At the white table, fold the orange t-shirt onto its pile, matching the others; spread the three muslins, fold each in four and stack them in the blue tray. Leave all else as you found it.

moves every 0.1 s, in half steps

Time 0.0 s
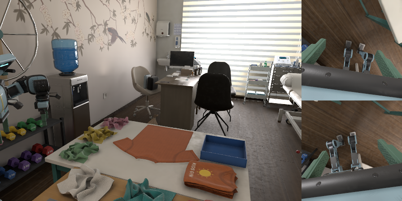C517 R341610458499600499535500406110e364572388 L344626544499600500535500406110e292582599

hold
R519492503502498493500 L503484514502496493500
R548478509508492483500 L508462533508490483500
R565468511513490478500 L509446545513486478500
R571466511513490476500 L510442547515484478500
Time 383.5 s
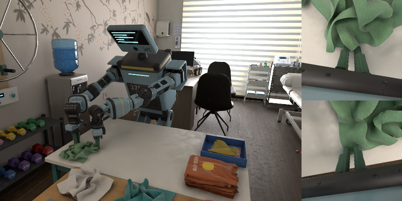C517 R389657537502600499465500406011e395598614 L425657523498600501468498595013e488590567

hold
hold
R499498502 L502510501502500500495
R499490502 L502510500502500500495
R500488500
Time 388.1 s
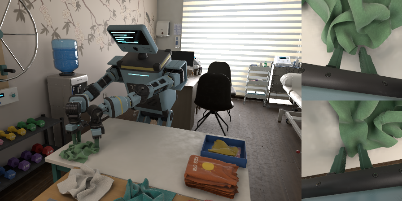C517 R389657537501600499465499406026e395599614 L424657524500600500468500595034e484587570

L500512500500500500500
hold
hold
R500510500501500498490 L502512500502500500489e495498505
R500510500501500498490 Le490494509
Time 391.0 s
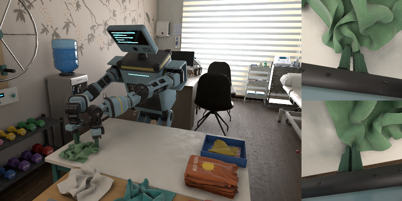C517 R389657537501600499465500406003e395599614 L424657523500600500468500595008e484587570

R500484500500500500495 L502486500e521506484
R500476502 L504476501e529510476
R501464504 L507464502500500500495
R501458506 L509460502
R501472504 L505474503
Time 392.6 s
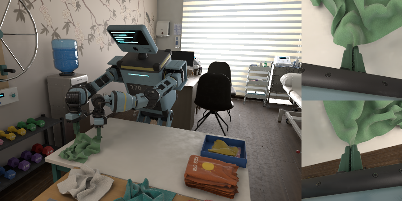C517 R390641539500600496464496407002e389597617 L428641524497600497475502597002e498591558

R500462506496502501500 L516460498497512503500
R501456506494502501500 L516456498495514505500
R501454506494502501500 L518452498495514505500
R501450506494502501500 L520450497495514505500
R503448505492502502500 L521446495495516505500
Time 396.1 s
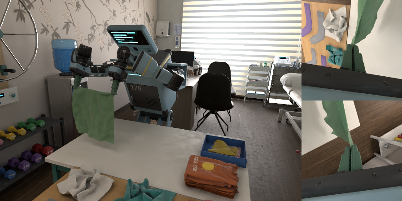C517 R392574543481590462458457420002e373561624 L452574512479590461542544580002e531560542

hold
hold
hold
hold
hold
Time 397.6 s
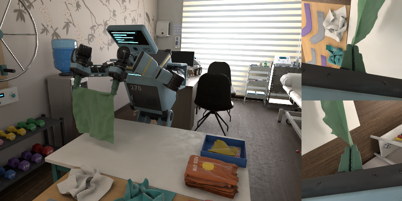C517 R392574543481590462458457420002e373561624 L452574512479590461542544580002e531560542

hold
hold
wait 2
R496514501 L501514498
R498528500 L500528498
R498534499 L500536498
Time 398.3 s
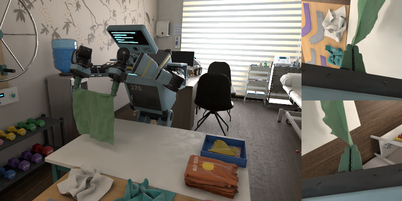C517 R392577543481590462458457420002e373563624 L452577512480590461542544580002e531562542

R498534499 L500536498
R500538500 L500536500
R500538502 L500538502
R502536508 L504538507
R506534515498500500500 L508536515
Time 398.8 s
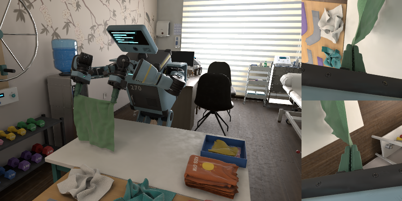C517 R393587543480590462458457420002e371569626 L451587513480590461541544580002e533567542

R513536528 L515534527
R520536538 L522534538
R522536546 L525536543
R522536546e484518525 L526538545e529520499
R522538546 L524540546e525518500
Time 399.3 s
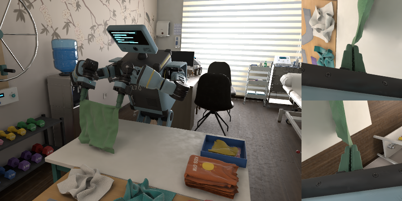C517 R398596553480590461459456420002e367576632 L457596523480590461541544580002e540574541

R522542546504500499500 L524542546502500500500
R524546547 L526546545504498499500
R524544547 L526546547
R525546549502502500500 L527546549501500498500
R525548551504502499500 L527546551501500498500
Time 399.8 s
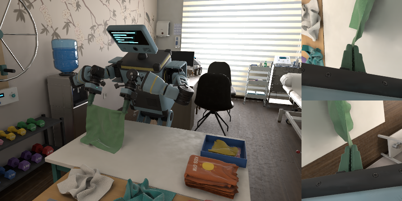C517 R405608566481591462458458420002e364583638 L463608536480590462541543581002e546581542

R526548553 L527548551503500497500
R525548551502500500500 L529548550
R525548551502500500500 L527548551
R525548551504500499500 L527548549502500500500
R525546549 L527548549503500497500
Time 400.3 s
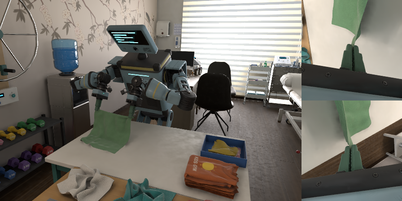C517 R412621581482592464458460419002e362591643 L471621550481591464542541581002e551589544

R524546546 L526546547
R521544544504500499500 L523544544501500498500
R521542544e500520516 L523542542504500499500e511520510
R521542542504500499500e501518514 L522542540
R520540540 L522540538501500498500
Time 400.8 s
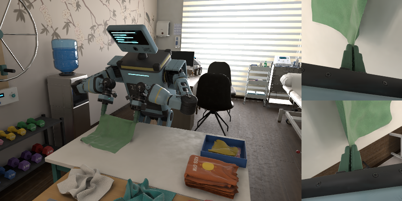C517 R418633593483593466457462418002e363598648 L477633563482592466542538582002e555596546

R519540536504500499500 L522540538503500497500
R517538535 L519538536
R517536533502500500500 L518534532501500498500
R514534532504502499500 L516534531503500497500
R513532528 L515534527
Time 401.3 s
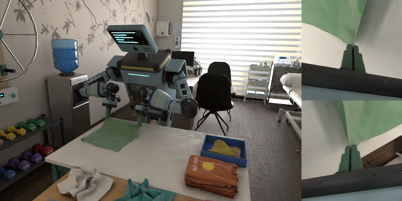C517 R423643603484594469457465417002e364604652 L482643572484594469543535583002e556603550

R512532524502500500500 L514532523
R512530522503500497500 L512530522503500497500
R509528520503500497500 L511528518505500497500
R508528516504500499500 L510528516
R508526515504500499500 L508526515503500497500
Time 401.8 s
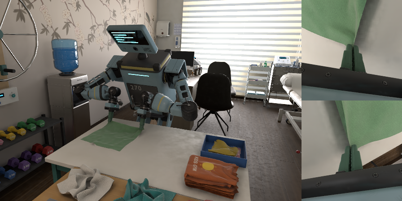C517 R426651608485595471456468416002e365609655 L485651578485595471543532584002e558608552

R505524513504500499500 L507524513503500497500
R505520511504500499500 L507520511504500499500
R504512507 L503512505
R500504502502500500500
hold
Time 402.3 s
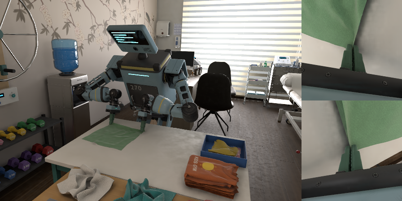C517 R427655611486596474456471415002e366611657 L486655581486595474544530585002e559610554

hold
hold
hold
R501496506500500500528 L503496505500500498528
R504494509 L506494509
R504494507 L504494507
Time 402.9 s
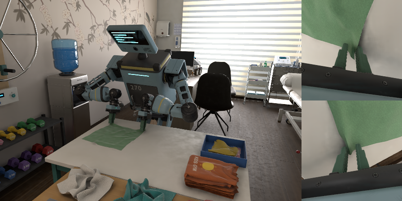C517 R428655612486596474456471415026e366611657 L487654581486595474544530585026e558610554

hold
hold
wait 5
R502500501
hold
hold
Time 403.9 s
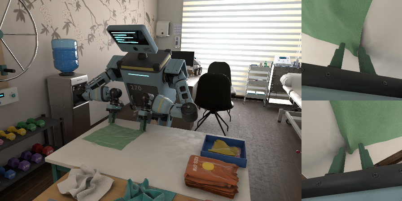C517 R428654612486596474456471415030e366611656 L487654582487596474544530585030e558610554

hold
R501500506505500497500 L503500505506500499500
R505498511509500496500 L505500511511500495500
R507498511513500493500 L507498511513500493500
R506498509513500493500 L507498511513500493500e497492495
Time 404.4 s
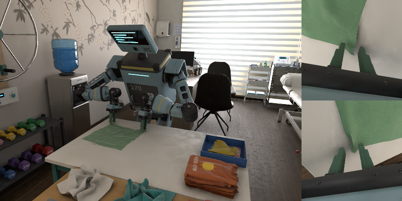C517 R429654614490598481455479413030e366611656 L488654584490598481545521587030e558610554

R504496509515500492500 L504496507513500493500e499490494
R502490508515500492500 L503492505515500492500e497490495
R500480502513500493500 L501480504515500492500
R500470500513500493500e494478483 L500470500513500493500
R500460498513498493500e488462476 L497460497513500495500e491468482
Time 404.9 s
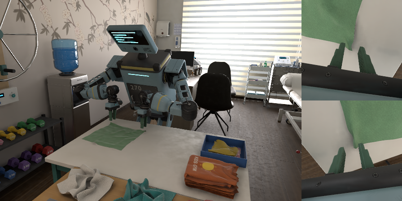C517 R430648615497600494454493412030e365608654 L489649585497600494546507589030e557607552

R496456493511498495500e485454475 L496454493511500495500e490452476
R490452484507500496500e484448477 L494450483508500498500e493454479
R483446475e481438480 L489448474e496458483
R477444467501500498500e483442488 L484446463504500501500e497444480
R473444459501500496500 L481444455e499440480
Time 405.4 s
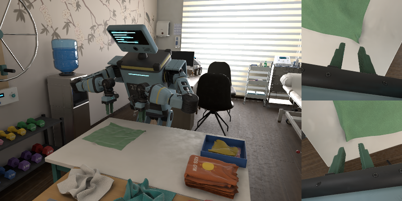C517 R425634609500600498454499411030e361593648 L486634578498600500546502589030e556594546

R470450456501500496500 L480450452504500501500e499458488
R468458456501500498500 L481458449e500470492
R470466456 L481466449
R473474457500500498500 L480472452
R473478457 L478478454
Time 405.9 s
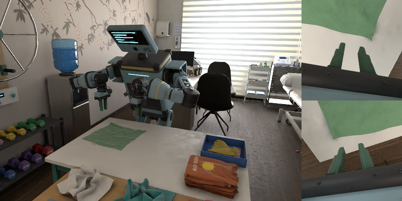C517 R417624597503600499454500411030e360587646 L480624564497600501546500589030e555585543

R473482457 L480482453500500502500
R475486457 L480484453
R475488457 L480486453
R475490459 L481492457
R478494462 L482496461
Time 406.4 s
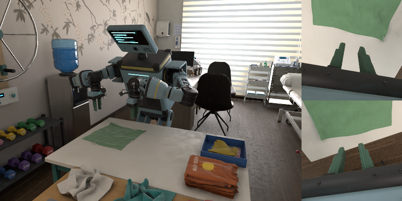C517 R411621585503600499454501411030e361584643 L475621552497600502546500589030e552582542

R486498477 L488498476
hold
hold
hold
R494508483500500500503 L492508484500500500503
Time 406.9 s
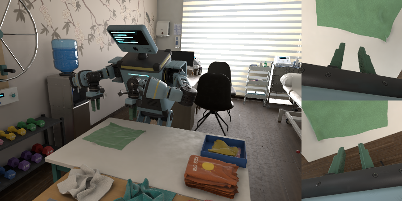C517 R409621583503600499454500411030e361584642 L474621549496600501546500589032e551582542

R485516467 L482518468
R481526455 L475526457502500500500
R477532450502500500500 L472530453
R477536448 L469536452500500498500
R479542448 L469542452500500498500
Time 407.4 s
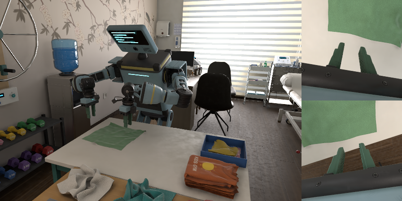C517 R403629570503600500454502411033e365586637 L466629537498600503546499589033e545584542

R479548450500500500500e519508477 L472546453
R480550453502500500500 L473550457500500500500
R481550459 L476552463
R485554467 L480554468500500498500e470512505
R489552472500500502500 L483552473500500498500
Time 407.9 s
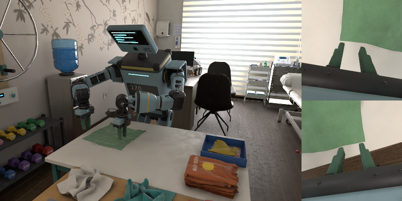C517 R398643559503600502454503411033e371590630 L460643527499600503546497589033e536589544

R492550477 L486548479
R494544483 L490544486500500500500
R495536489500500500500 L494536491
R497522495 L495520495
hold
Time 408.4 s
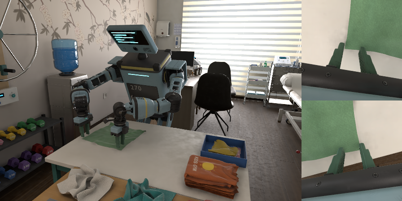C517 R397652555503600502454503411033e375594628 L458652524499600503546497589033e531592546

hold
hold
R496508499 L500508500
R493516498 L500516498
R493522498 L500522498
R495522497 L500522498500500498500
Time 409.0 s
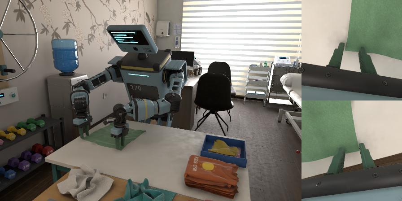C517 R396655555503600502454503411033e376595628 L458655523499600503546497589033e531594546

R498518499 L500518500
R500512500 L498512500
R500506500 L500508500
hold
hold
R500508502500500500489 L500510502500500500489
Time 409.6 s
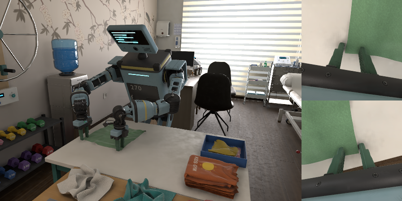C517 R396657555503600502454503411033e376596627 L458657523500600503546497589034e530595547

hold
R500510502 L502510501
L502510500500500500497
hold
hold
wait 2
